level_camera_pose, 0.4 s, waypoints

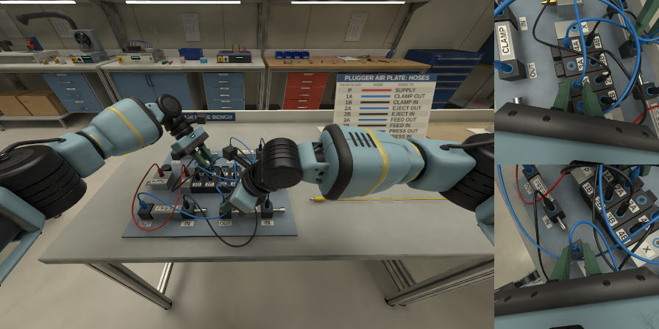R -52 364 267, -54 82 18, 33 0 95, 23. L -127 364 423, 54 81 -23, -40 1 -92, 23. Base. Head -1 41. Camera 428, 0 65 76, 100 0 0
R487591317446582518533500595023 L468591356554581477460501408023 B500500500 E500500

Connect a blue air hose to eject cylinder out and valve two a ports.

R500570315456589515529498596023 L460570356544588482464499407023
